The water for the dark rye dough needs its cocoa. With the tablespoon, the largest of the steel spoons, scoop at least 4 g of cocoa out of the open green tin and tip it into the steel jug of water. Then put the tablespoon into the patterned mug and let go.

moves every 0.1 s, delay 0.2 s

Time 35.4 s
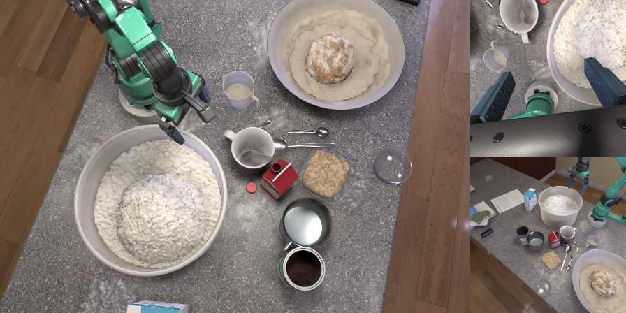C574 R481659313514599497451505413076

hold
R502502500
R505504501501498501500
R511510502502495502500
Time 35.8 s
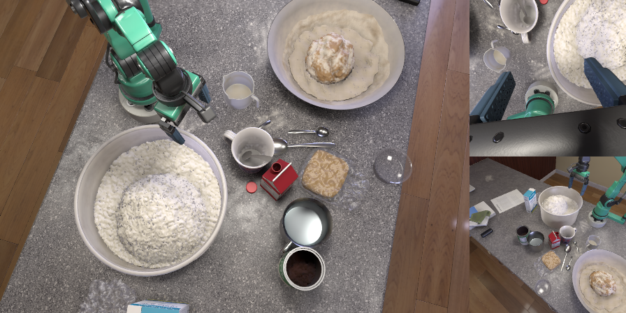C574 R481659313514599497450505413076

R519517502504493503500
R529525504505490504500
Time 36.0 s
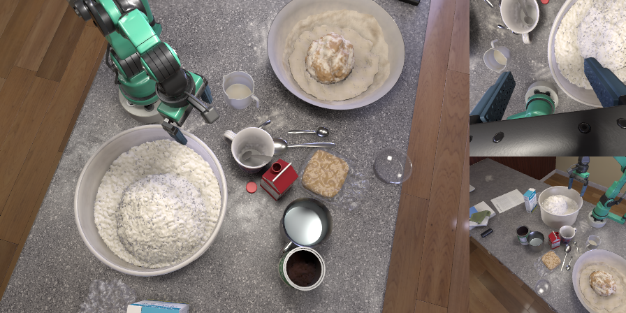C574 R484662313512599500454505411076

R536531506505488504460
R540535508505487505460
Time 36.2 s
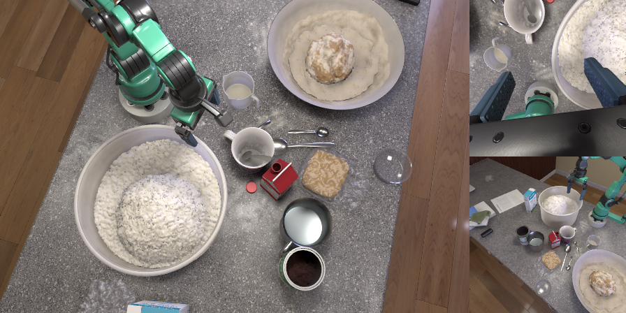C574 R491667314509600504461507408066

R541536508504487505464
R543538509503487504500
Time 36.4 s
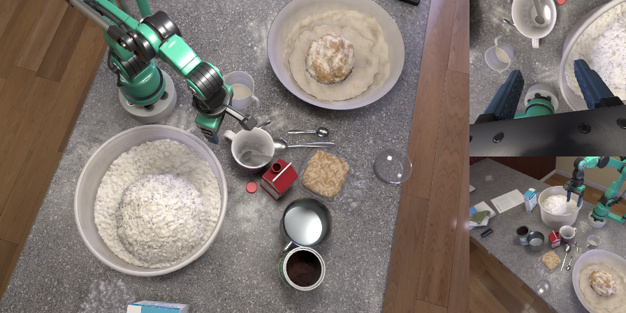C574 R499675316504600508469509405036

R543537509502488504500
R543537509501489504500
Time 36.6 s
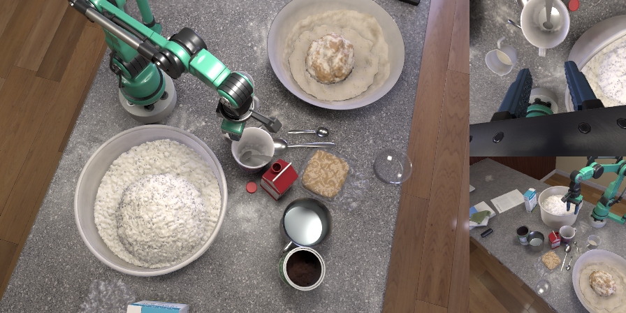C574 R508683318501599510478510403026

R543538509500490503500
R542538508499491502500
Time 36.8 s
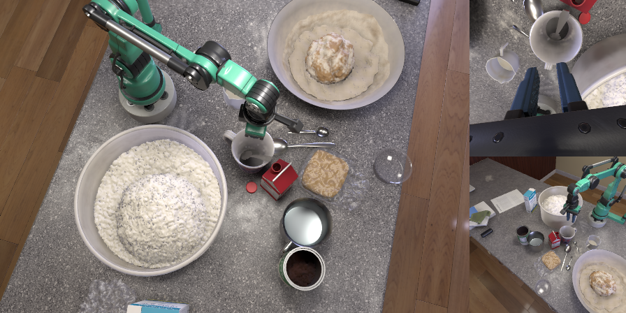C574 R514688320497599511483510402020

R541537508498492503500
R542539509498492503500
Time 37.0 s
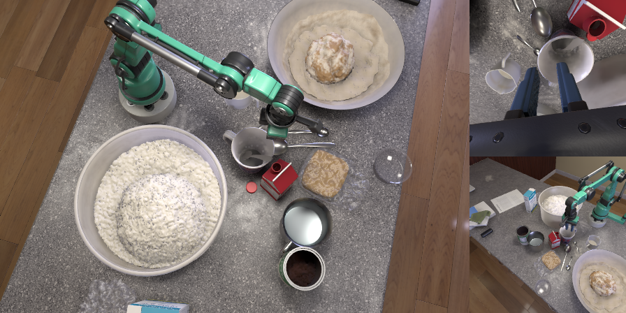C574 R523696321495599510490509401020

R542540508498493503500
R540540507497494502500
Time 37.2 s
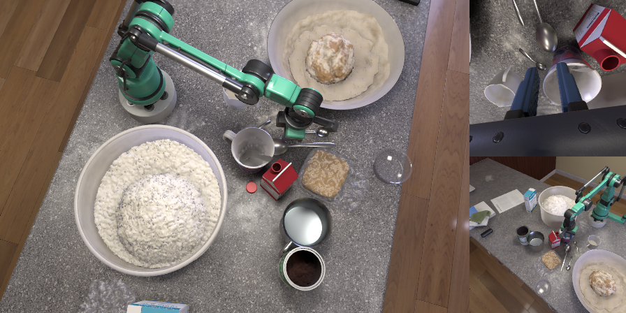C574 R534706324491599507497507400020

R539541507496495502500
R534538506496496502500
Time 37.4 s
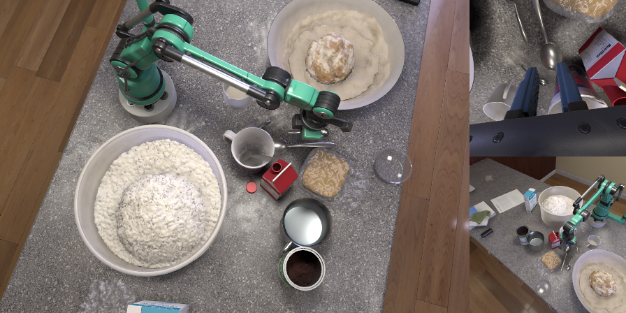C574 R542715326489599505501505400020

R528533505497496502500
R519523503498497501500
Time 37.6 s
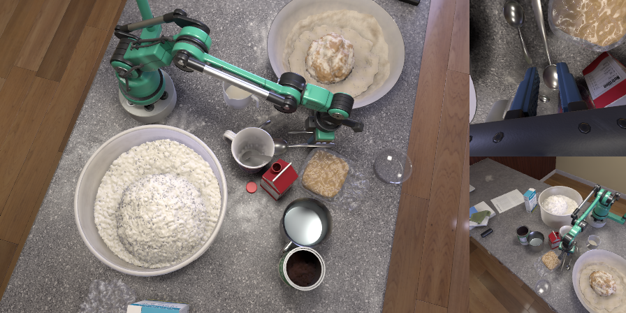C574 R548722327487599502503502400020

R511515502
R505507501499500500500
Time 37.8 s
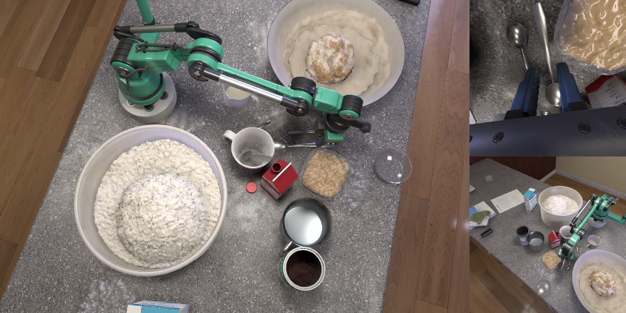C574 R552727328486599500505501400020

R502503500
hold
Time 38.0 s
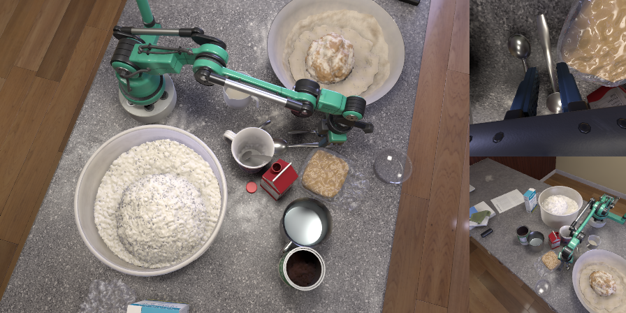C574 R553728328486599500505500400020

hold
R500500500
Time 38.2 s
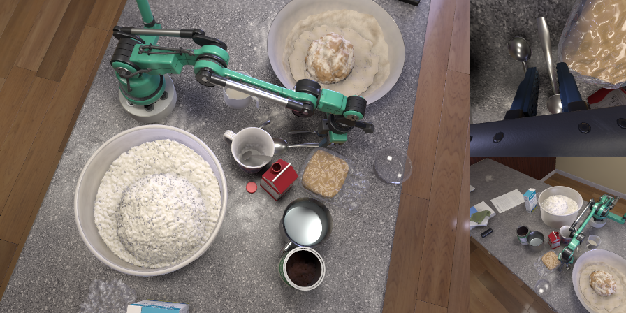C574 R553728328486599499505500400020

R500503500
R500507501500499500500
R499514501
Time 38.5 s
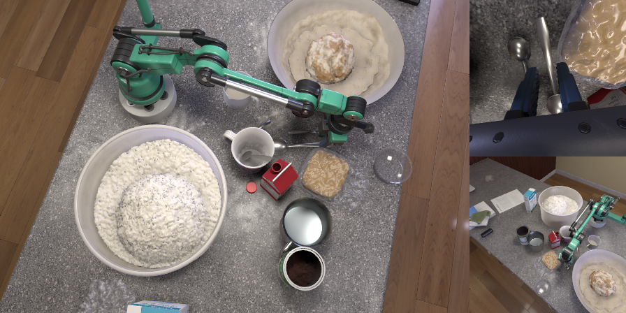C574 R553729328486599499505500400020

R499519501
R498519501500499500500
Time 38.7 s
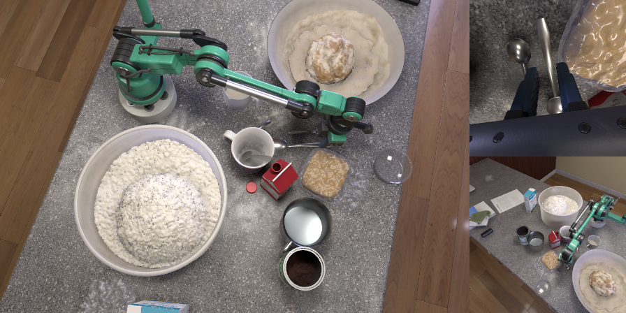C574 R552732328486599499506500400019

R499516501500499500495
R499512501500498500500
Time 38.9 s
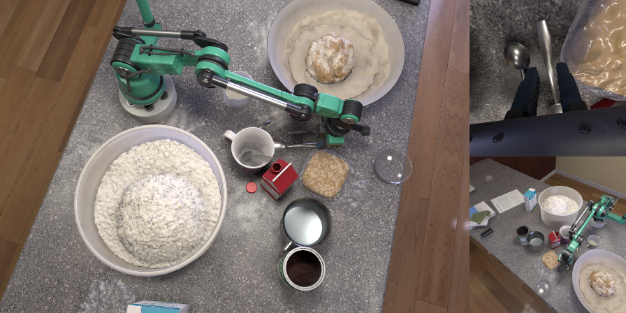C574 R552736328486599499507500400019

R499508502500497500500
R499505502
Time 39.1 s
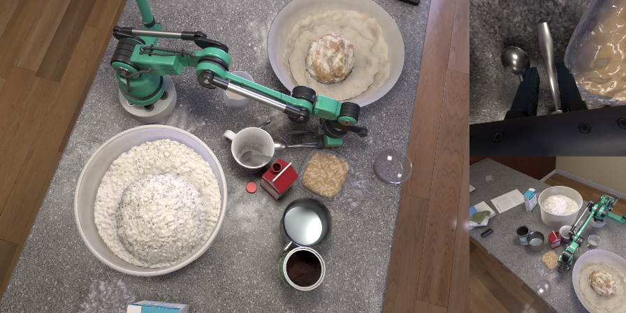C574 R552738329486599499507500400019

R500504502
R500502501500499500500
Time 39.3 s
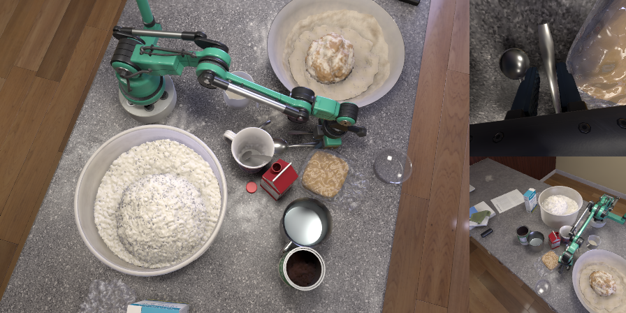C574 R552739329486599499509500400014

hold
R500500500
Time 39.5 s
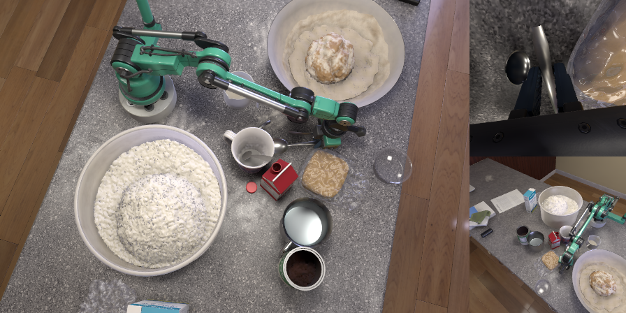C574 R552739329486599499510500400014

hold
R500500500500500500486
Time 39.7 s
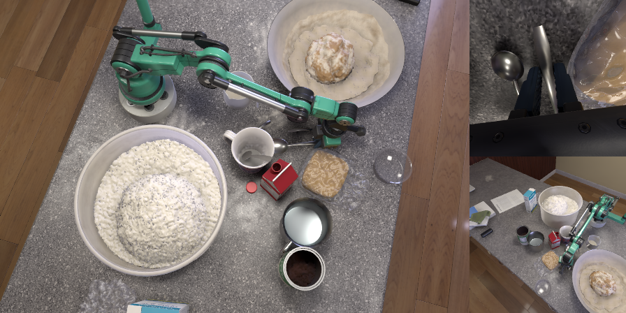C574 R552739329486599499510500401014

hold
hold
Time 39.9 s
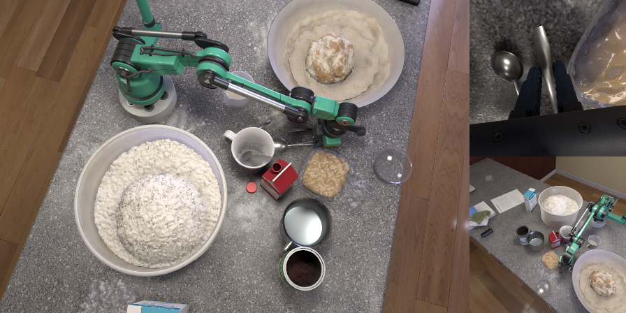C574 R552739329486599499510500401014

hold
hold
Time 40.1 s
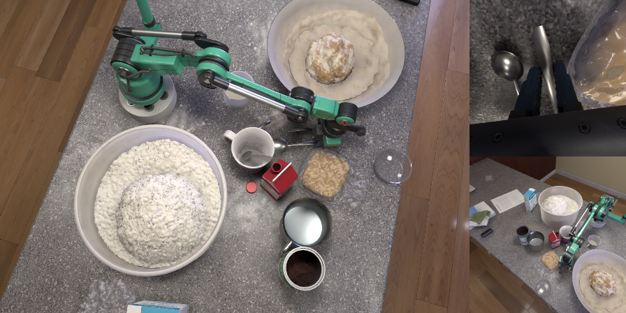C574 R552739329486599499510500401010

hold
hold
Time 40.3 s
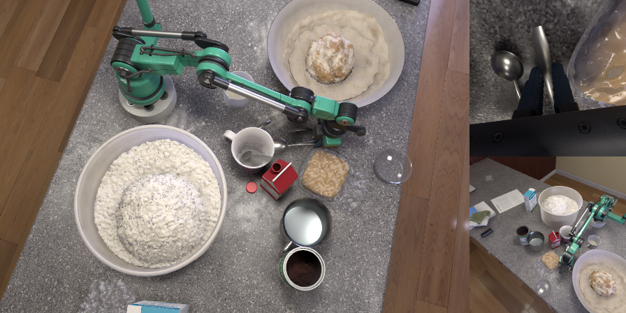C574 R552739329486599499510500401010

hold
R501498500501501500500
R502495500502501499500
R504488500504502496500
R506480500506504493500
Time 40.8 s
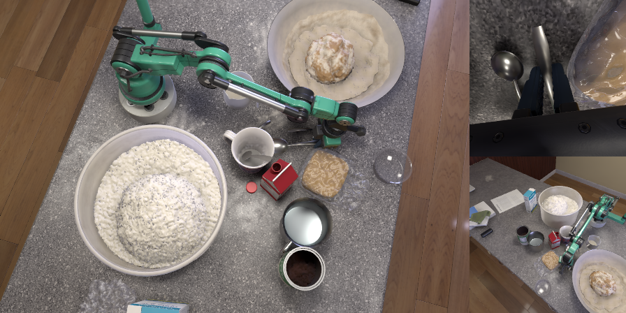C574 R552739329487599500510501400010

R510469498509506489500
R514461496510507485500
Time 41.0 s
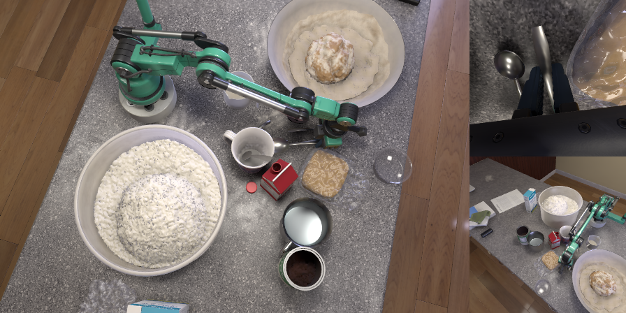C574 R553735329492600504507505400010

R518454493510508482500
R519450488508509480500
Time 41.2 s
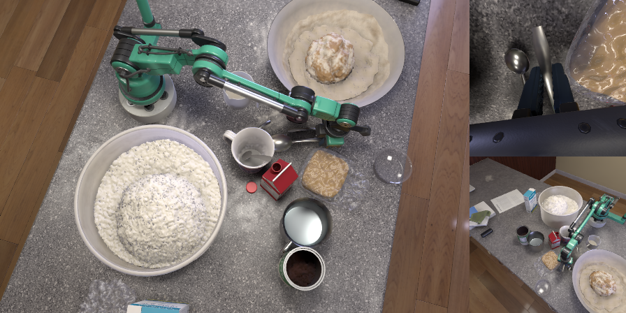C574 R555729329499599510504510401010

R520447482505510477500
R519449477501510476500
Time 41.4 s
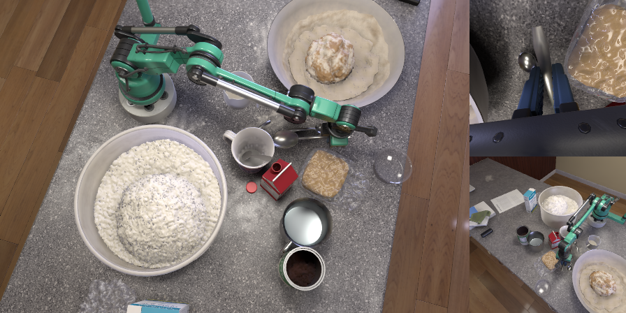C574 R559719327513598517500517401010

R516452471496510477500
R514453465493510477500
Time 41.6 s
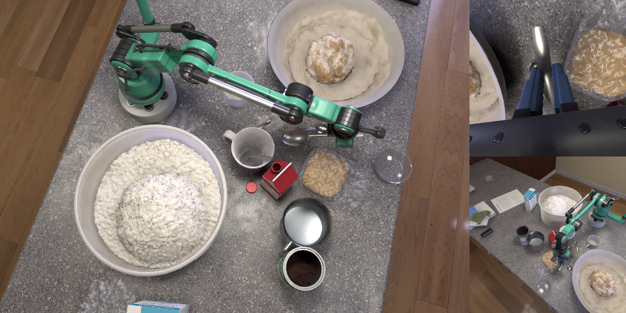C574 R564706322534592518495520402010

R510456461489510478500
R506458456487510479500
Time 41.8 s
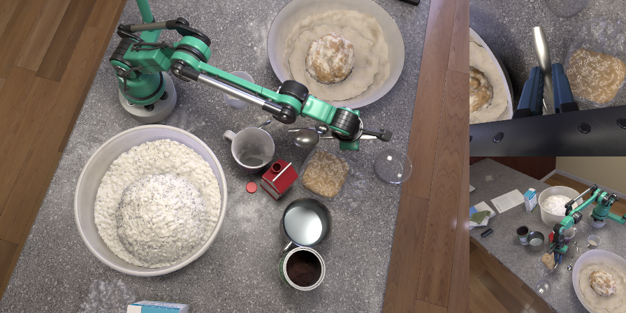C574 R567696315549586511491517402010

R501463452484510482500
R497467449483511485500
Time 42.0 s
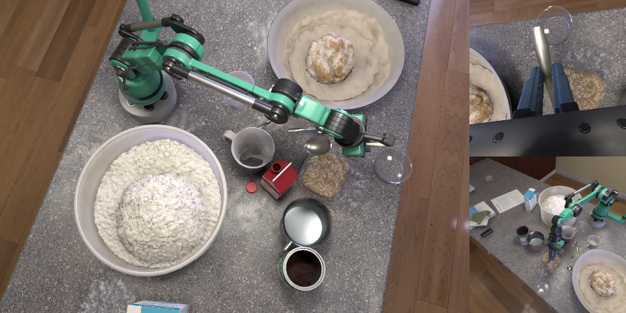C574 R569689309560580502487512402010

R491472446481511487500
R487477445481510490500
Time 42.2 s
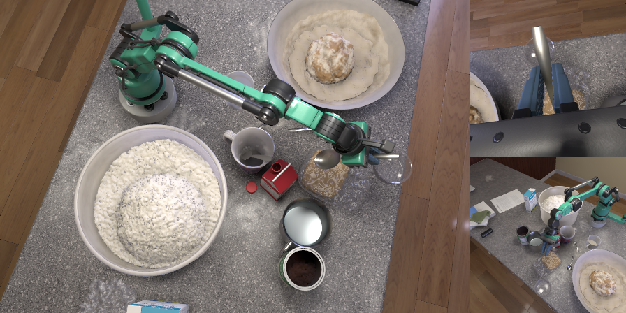C574 R569682299569572490482503402010

R482483444482510494500
R480489445485510496500
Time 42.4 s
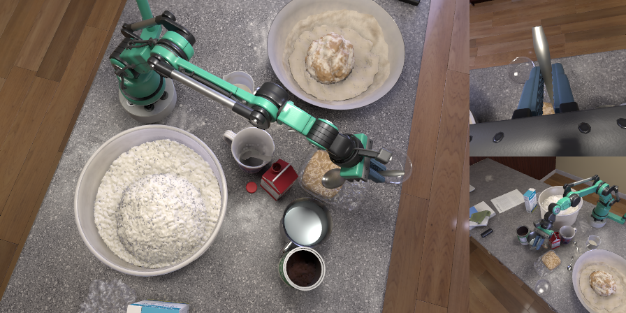C574 R567676287574563475474493404010

R477496447488510498500
R476501451490509501500
